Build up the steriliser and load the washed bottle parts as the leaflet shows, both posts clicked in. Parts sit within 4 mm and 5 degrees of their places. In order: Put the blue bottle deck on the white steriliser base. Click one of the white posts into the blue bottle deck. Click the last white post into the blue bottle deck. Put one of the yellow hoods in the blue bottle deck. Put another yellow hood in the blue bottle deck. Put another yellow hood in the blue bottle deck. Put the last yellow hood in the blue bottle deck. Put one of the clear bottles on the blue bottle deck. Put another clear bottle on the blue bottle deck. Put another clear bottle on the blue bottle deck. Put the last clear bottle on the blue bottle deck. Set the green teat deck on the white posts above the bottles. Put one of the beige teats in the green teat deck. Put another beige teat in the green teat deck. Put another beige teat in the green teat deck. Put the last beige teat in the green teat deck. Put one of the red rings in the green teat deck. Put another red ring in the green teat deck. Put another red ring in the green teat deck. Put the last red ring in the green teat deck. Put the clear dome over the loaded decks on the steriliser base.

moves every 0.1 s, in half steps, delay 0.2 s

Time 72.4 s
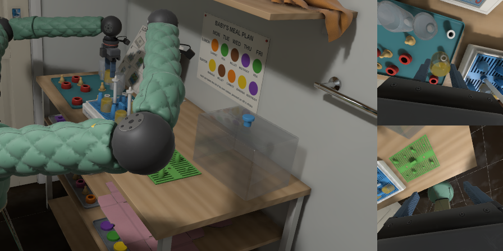C525 R487624556500600500531500405110e484596433 L430667719500600500551501414047e306629736

L552484406e573414495
L550490408e576420492
L542500418e572434491
L532514435e562454492
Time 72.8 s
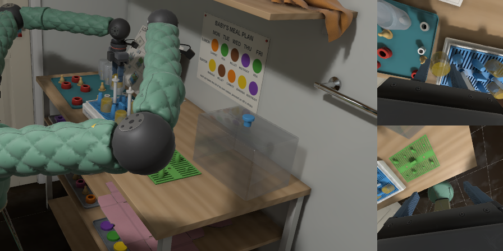C525 R487624556500600500531500405110e484597433 L440666702500600500551500414047e316617735

L520522461e544478496
L508520484
L501510494
L499500496
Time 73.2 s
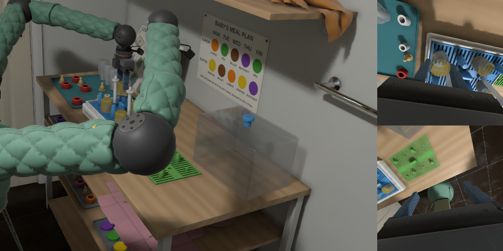C525 R487624556500600500531500405110e484596433 L446669691500600500551500414047e327607734

hold
hold
L500506498
L498518499
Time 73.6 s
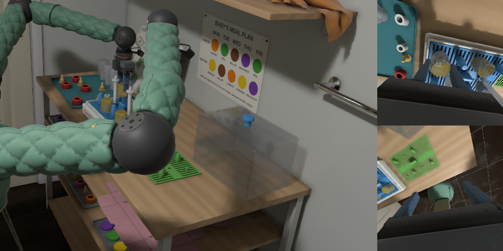C525 R486624556500600500531500405110e484596433 L446670690500600500551500414047e328608734

L498526499
L498526499
L500518498
L500508498502500500514
